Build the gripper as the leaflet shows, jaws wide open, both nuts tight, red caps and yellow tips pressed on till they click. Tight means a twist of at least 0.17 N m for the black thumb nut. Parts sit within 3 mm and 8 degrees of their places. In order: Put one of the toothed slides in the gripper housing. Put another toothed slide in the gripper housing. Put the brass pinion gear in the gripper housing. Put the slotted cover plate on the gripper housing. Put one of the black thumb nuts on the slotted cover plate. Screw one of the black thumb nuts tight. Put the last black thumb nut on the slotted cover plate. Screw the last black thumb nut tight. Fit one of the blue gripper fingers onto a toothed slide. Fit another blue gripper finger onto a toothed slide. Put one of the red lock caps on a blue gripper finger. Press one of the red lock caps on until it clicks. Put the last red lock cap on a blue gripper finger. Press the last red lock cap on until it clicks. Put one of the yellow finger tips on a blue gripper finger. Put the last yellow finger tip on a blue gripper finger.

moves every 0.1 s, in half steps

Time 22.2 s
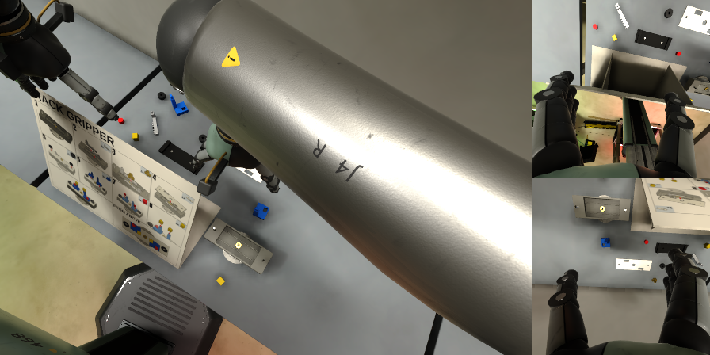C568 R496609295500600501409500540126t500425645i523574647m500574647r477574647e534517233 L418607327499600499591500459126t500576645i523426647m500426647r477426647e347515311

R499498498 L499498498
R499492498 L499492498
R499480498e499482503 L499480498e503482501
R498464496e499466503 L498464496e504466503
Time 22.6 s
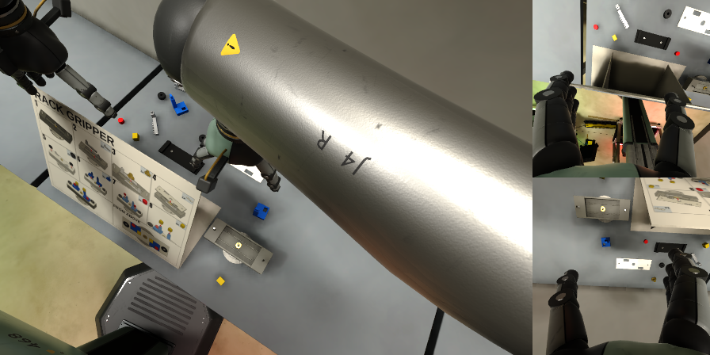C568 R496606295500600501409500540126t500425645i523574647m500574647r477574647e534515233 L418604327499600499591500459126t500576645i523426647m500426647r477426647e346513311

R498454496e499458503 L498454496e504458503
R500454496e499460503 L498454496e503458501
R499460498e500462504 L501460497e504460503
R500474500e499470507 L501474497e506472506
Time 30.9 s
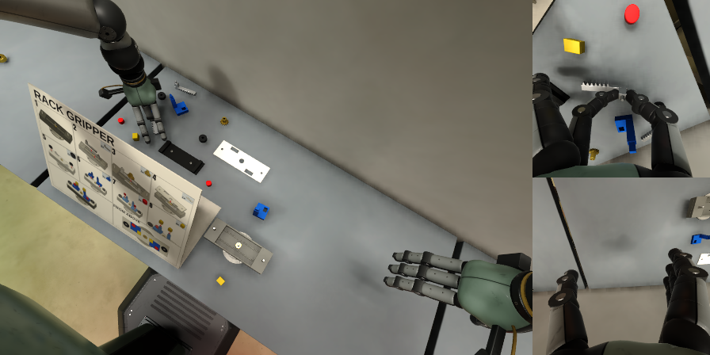C568 R579604242500600500415500552126t500425645i523574647m500574647r477574647e572524170 L429672366500600500473500596006t500514644i523402633m500491646r477402633e375558336

Lt500482492i500506505m500528485r500506505
L505486494i500507505r500507505
L516466488500498500500i500507504m500527485r500507504
L541458475500494500500i500506504r500507504
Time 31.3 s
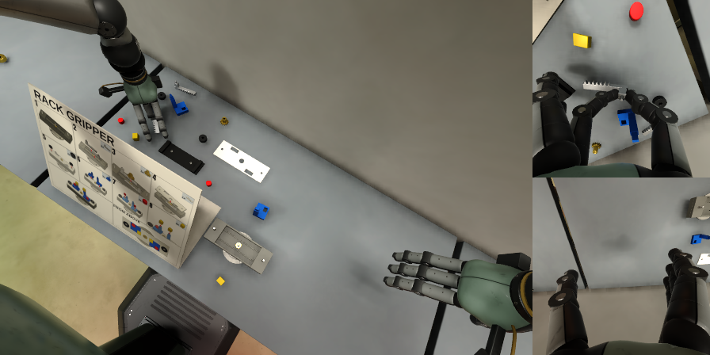C568 R579604242500600500415500552126t500425645i523574647m500574647r477574647e572524170 L432668364500600500472500596005t500514644i523411640m500491646r477411639e375556336

L576464454500488500500t500483492i500507504m500528484r500507504
L598472441500484500500i500507504r500507504
L606478435499482498500i500505502r500507504e579496506
L604484436499482498500i500504502r500506503
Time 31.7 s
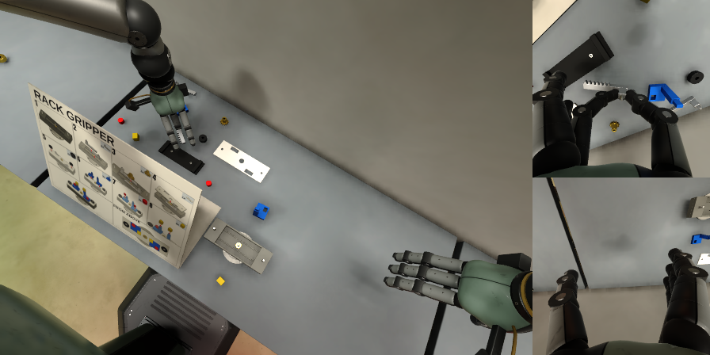C568 R579604242500600500415500552126t500425645i523574647m500574647r477574647e572524170 L453663352500600500460500592005t500514644i523418643m500491646r477419644e387555337

L605484437500482500500
L603484437500482500500i500504502
L603482437499484498500
L604482436499484498500
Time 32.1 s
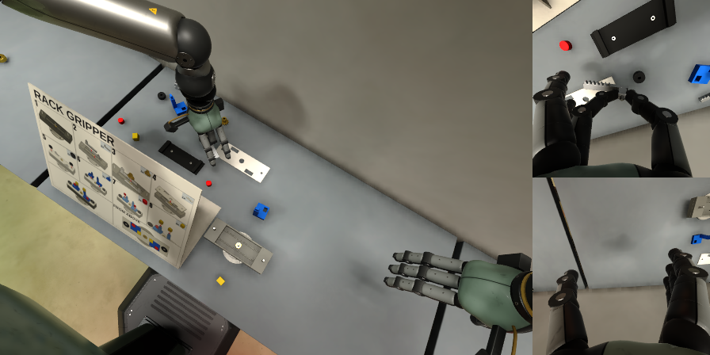C568 R579604242500600500415500552126t500425645i523574647m500574647r477574647e572524170 L476659339500600500449500586005t500514644i523422645m500491646r477422645e406556336

L603482437500482500500e604502476
L601482435500482500500e605496468
Re500496507 L602482433500482497500e604486459
L589482422500480497500e591488455
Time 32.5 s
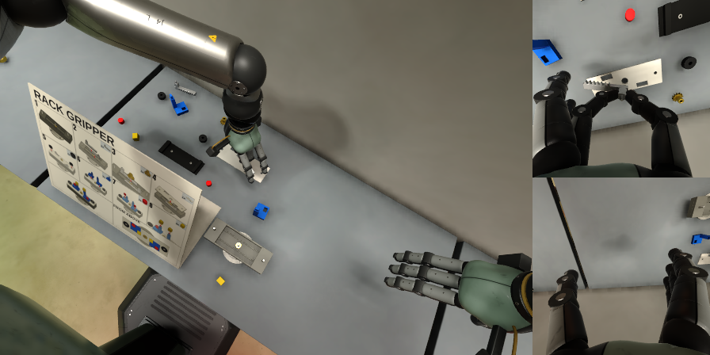C568 R579604242500600500415500552126t500425645i523574647m500574647r477574647e572524170 L497657326500600500439500579005t500514644i523422645m500491646r477422645e429555330

Re501498504 L573478410499480498500e581486455
L543478396499478498500e559482462
Re498504504 L508480385499478498500e537478473
L478476385500478497500e520472483
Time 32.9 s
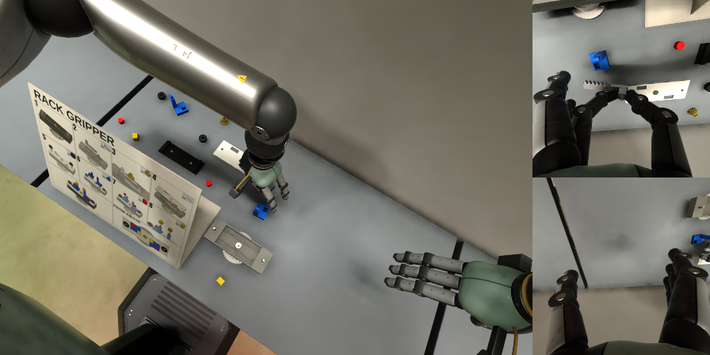C568 R579604242500600500415500552126t500425645i523574647m500574647r477574647e572524170 L507651301500600500425500566005t500514644i523422645m500491646r477422645e442551322

L453480388499480498500e508484491
L442486394497482500500e507482492
L440488398497482500500e512482489
L450502418498486501500e515498489
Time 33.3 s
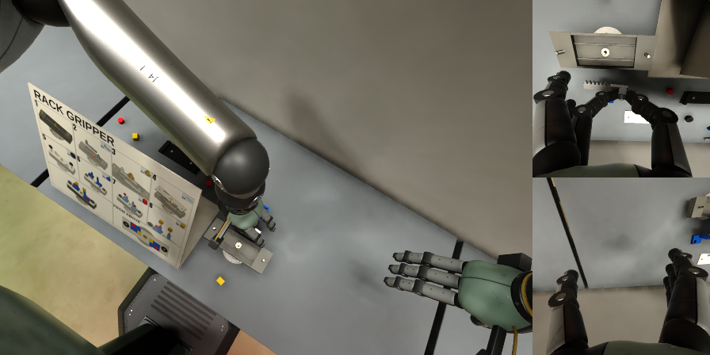C568 R579604242500600500415500552126t500425645i523574647m500574647r477574647e572523170 L496649278501600500417500556005t500514644i523422645m500491646r477422645e443546321

L469520448498492501500
L486522478
L492512493
hold
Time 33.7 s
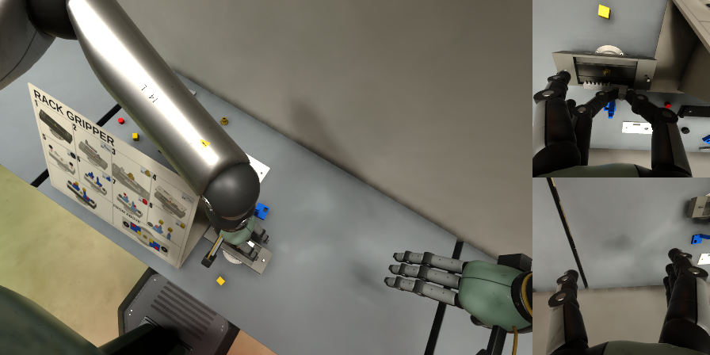C568 R579604242500600500415500552126t500425645i523574647m500574647r477574647e572523170 L493653274500600500416500554005t500514644i523422645m500491646r477422645e445549320

hold
hold
hold
L491504504496498495500
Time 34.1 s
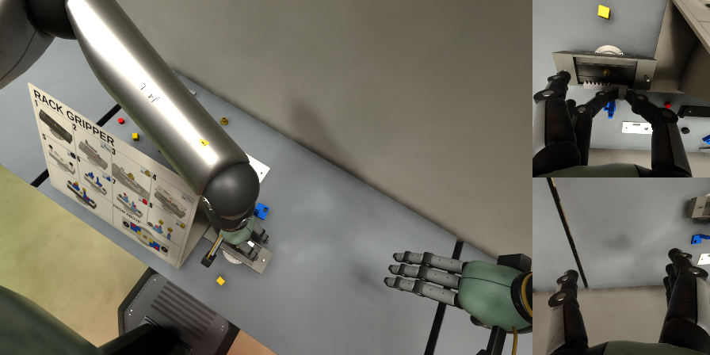C568 R579604242500600500415500552126t500425645i523574647m500574647r477574647e572523170 L493653274500600499416501554005t500514644i523422645m500491646r477422645e445549320

L484510512494498492500
L482512513494498492500
L486512508495498494500
L490510503498498497500
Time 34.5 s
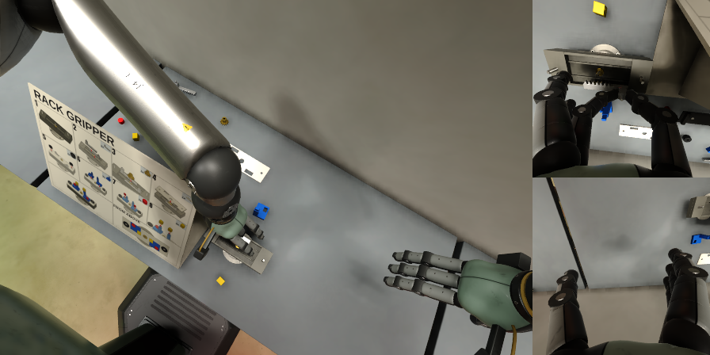C568 R579604242500600500415500552126t500425645i523574647m500574647r477574647e572523170 L491656276505600496415507552005t500514644i523422645m500491646r477422645e438552324

L496504501
hold
L497500500
hold
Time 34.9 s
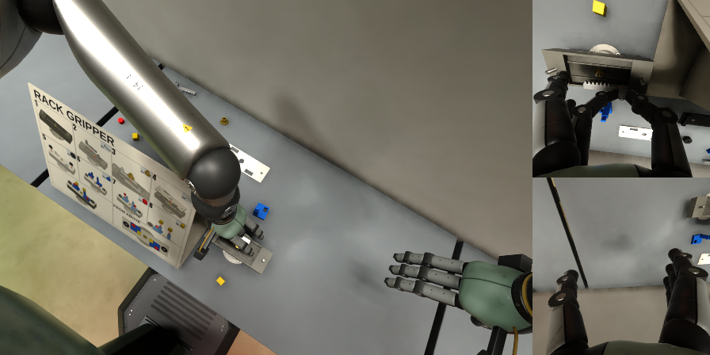C568 R579604242500600500415500552126t500425645i523574647m500574647r477574647e572523170 L490657276506600495415507552005t500514644i523422645m500491646r477422645e438552325

hold
hold
hold
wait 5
L497500500
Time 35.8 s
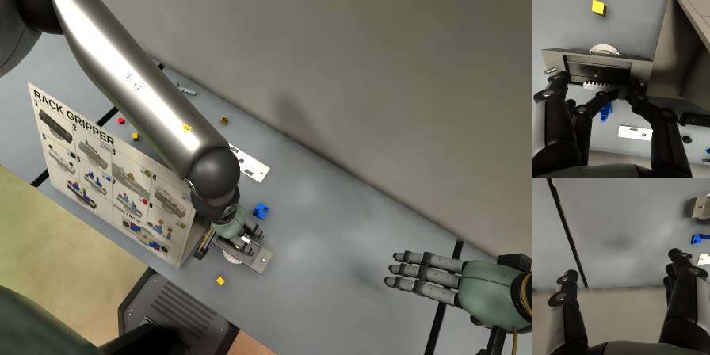C568 R579604242500600500415500552126t500425645i523574647m500574647r477574647e572523170 L490657276506600495415507552005t500514644i523422645m500491646r477422645e438552325

L497506500500502497500
L497508500
L497506502
L497506502
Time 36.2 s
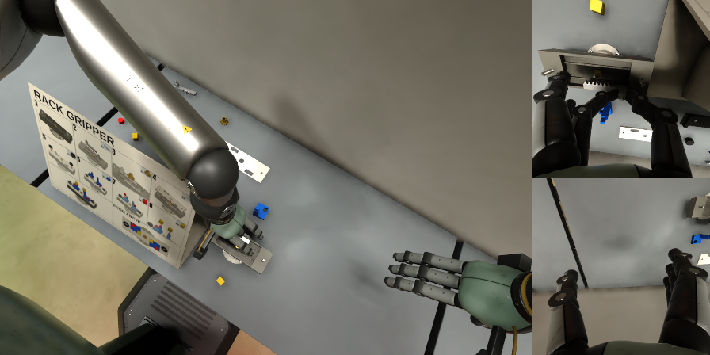C568 R579604242500600500415500552126t500425645i523574647m500574647r477574647e572523170 L490658276507600496415508553005t500514644i523422645m500491646r477422645e438554325

L497506500
L497506500
L497504500
L497504500
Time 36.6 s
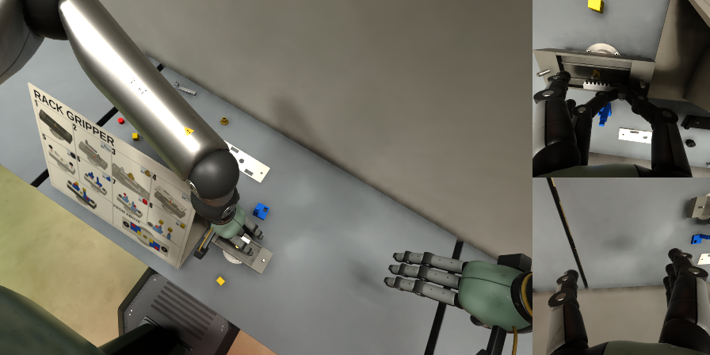C568 R579604242500600500415500552126t500425645i523574647m500574647r477574647e572523170 L490660276507600496415508552005t500514644i523422645m500491646r477422645e438555325

hold
hold
L496498498t500486494m500523489
Lt500495498m500509497
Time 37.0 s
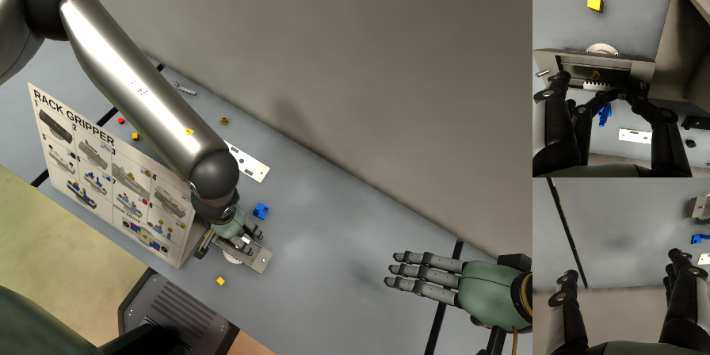C568 R579604242500600500415500552126t500425645i523574647m500574647r477574647e572523170 L490660276507600496415508552006t500514644i523422645m500490647r477422645e438555325

L497496500t500501500m500501500
Lm500500499
Lt500501500m500500499
Lm500500499
Lt500502500m500498500
Lt500503500m500497500
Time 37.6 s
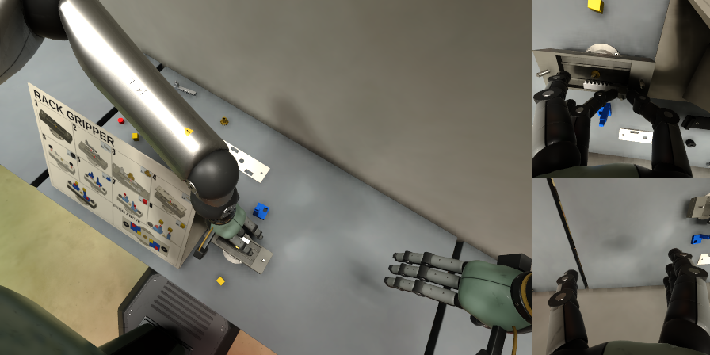C568 R579604242500600500415500552126t500425645i523574647m500574647r477574647e572523170 L490660276507600496415508552011t500517645i523422645m500488647r477422645e438555325

hold
L498496501t500501500i500490495m500497500r500490495
L501480512505500506500t500504500i500486492m500495500r500484491
L506464528508500511500t500508500i500483489m500492500r500482488
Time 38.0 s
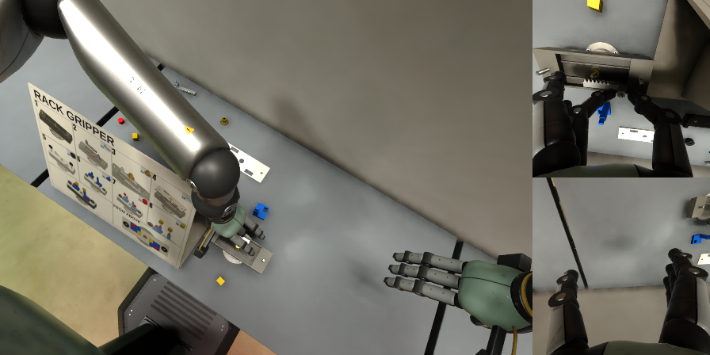C568 R579604242500600500415500552126t500425645i523574647m500574647r477574647e572523170 L491658278505600497415506553017t500519645i523415642m500484647r477413641e438553325

L518472561509498508500t500509500i500487491m500491500r500487491
L527490597t500506500i500489492r500491493e486480508
L527502614503498500500t500502500i500493494r500494496e479490513
L528504619i500496496e483496510
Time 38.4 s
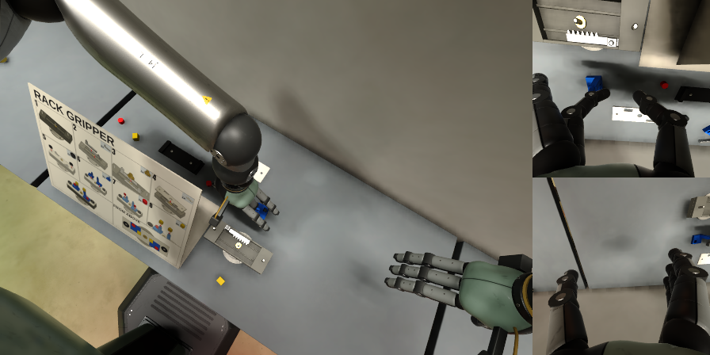C568 R579604241500600500415500552126t500425645i523574647m500574647r477574647e572523170 L495655293501600501414500552033t500527645i523401632m500476647r477400631e437548325

L516508617504498499500i500497498e486500508
L506506620r500499499e483500510
L488506615503498498500e473504515
L471508616e464502519
